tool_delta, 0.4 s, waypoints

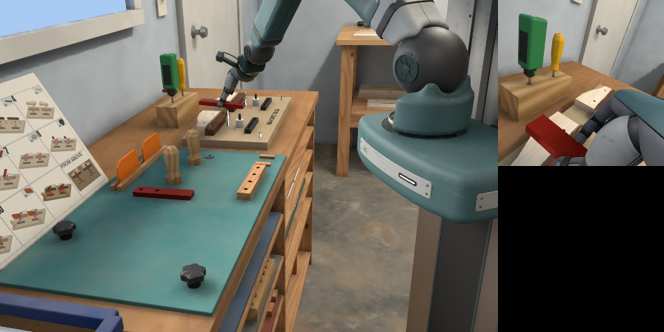R -89 376 1382, -46 88 7, 0 -8 100, 14, tips 21 24 124, 15 63 125, 7 45 62. Base. Camera 1284, -1 39 92, 100 3 0

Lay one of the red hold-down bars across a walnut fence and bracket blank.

R494516509499499499486t499526492i504476490m500500501 B500500500
